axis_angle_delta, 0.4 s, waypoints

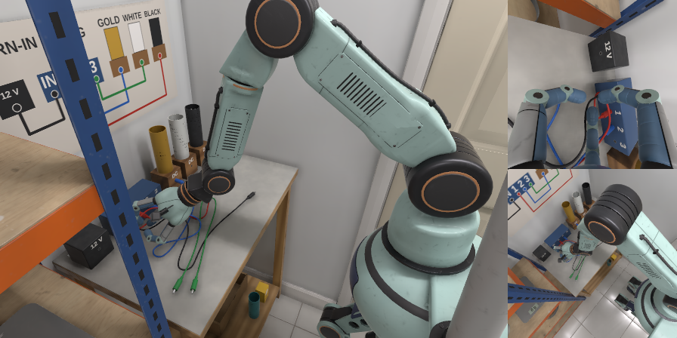R 569 157 71, 68 38 -63, 70 -60 40, 21, tips 0 -19 132, 16 9 132, -16 9 133. Base. Camera 92 530 627, 35 -74 -57, -91 -42 0

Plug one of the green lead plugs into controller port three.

position: -6.0 1.5 0.1; rotation: 0.04 -0.04 1.00 28.3; gripper: 2.0; thumb: 0.0 0.0 0.0; index: 0.0 0.0 0.0; middle: 0.0 0.0 0.0
